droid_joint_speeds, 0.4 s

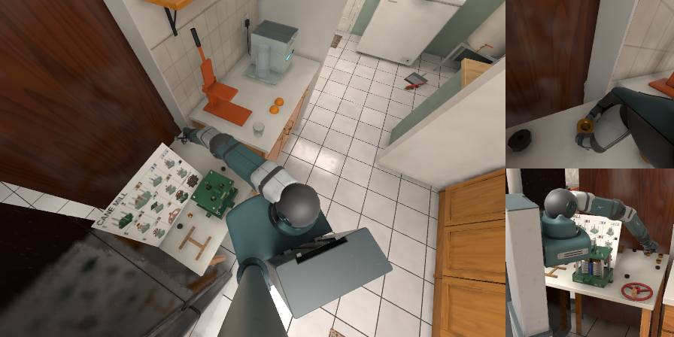R joints -23 97 35 0 44, 765 343 22, 11 50 -86, 98 -18 2, 15, tips 15 25 124, 15 66 125, 7 44 72. Torso joints 858. Base. Camera -2 151 929, 41 -15 -90, -35 -94 0

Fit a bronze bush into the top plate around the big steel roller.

[0.00, -0.08, 0.12, -0.04, 0.00, 0.99, 0.000, 0.003, -0.001, 0.000, 0.000, 0.000, 0.000, 0.000, -0.010, 0.000, 0.000, 0.000, 0.000]
